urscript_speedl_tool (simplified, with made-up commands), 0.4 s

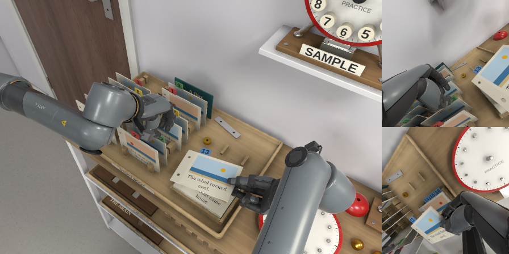R 116 607 355, -88 22 41, 23 97 -4, 0, tips 16 40 123, 24 54 125, 6 53 124, -13 42 57. L -62 571 488, 6 99 9, -58 11 -81, 12, tips 16 -32 123, 25 -61 124, 6 -61 124, -13 -41 66. Base. Camera 727, 2 75 66, 100 -2 0

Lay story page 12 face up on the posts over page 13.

right: speedl(in_tool([-0.004, 0.006, 0.003, -0.03, 0.26, 0.03]), a=5)
right: rq_move(255)
right: set_thumb([0.000, 0.000, 0.000])
right: set_index([0.000, 0.000, 0.000])
right: set_middle([0.000, 0.000, 0.000])
right: set_ring([0.000, 0.000, 0.000])
left: speedl(in_tool([0.000, 0.000, 0.000, 0.00, 0.00, 0.00]), a=5)
left: rq_move(222)
left: set_thumb([0.000, 0.000, 0.000])
left: set_index([0.000, 0.000, 0.000])
left: set_middle([0.000, 0.000, 0.000])
left: set_ring([0.000, 0.000, 0.000])
set_base([0.000, 0.000, 0.000])
